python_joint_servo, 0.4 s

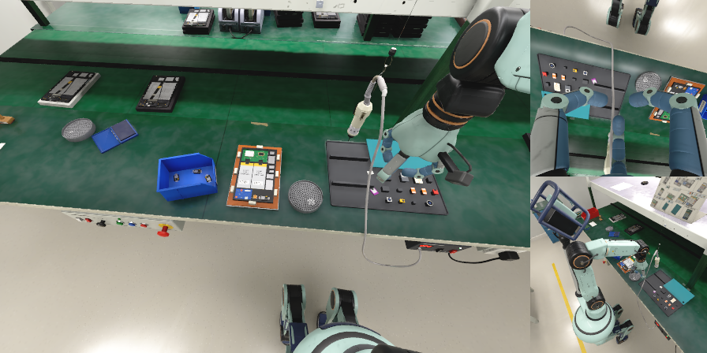R joints 6 -11 116 2 64 -80, 326 -29 253, 1 2 -100, 29 96 2, 33, tips 0 -25 133, 21 12 133, -21 12 133. Torso joints 160. Base. Head 5 58. Camera 49 216 636, 53 5 -85, 9 -100 0
arm.servo_j([0.107, -0.199, 2.027, 0.041, 1.112, -1.402])
arm.gripper.move(0.033)
arm.move_thumb(0.000, -0.025, 0.133)
arm.move_index(0.021, 0.012, 0.133)
arm.move_middle(-0.021, 0.012, 0.133)
torso.move(0.160)
base.move(0.000, 0.000, 0.000)
head.move(0.086, 1.012)

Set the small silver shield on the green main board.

arm.servo_j([0.314, -0.061, 2.001, 0.076, 1.014, -1.832])
arm.move_middle(-0.022, 0.012, 0.133)
